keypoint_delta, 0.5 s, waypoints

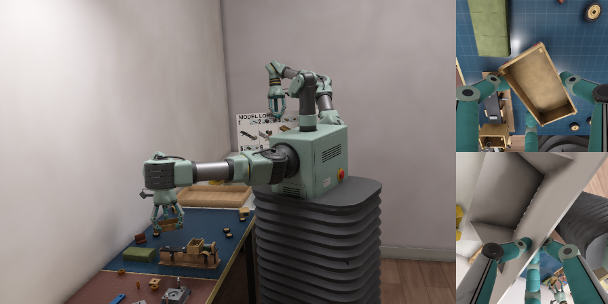R 229 311 2053, 0 97 -26, 1 -26 -97, 0, tips 0 -8 146, 5 5 146, -5 5 146. L -273 598 1434, -1 100 0, -24 0 97, 68, tips 0 49 147, 32 -21 146, -33 -21 146. Base. Camera 704, -2 23 97, 100 8 0

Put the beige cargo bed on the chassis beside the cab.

R500498499500507526500493474t500523484i473482475m526483477 L517507392541501484461500514t500480497i498514498m502513498 B500500500
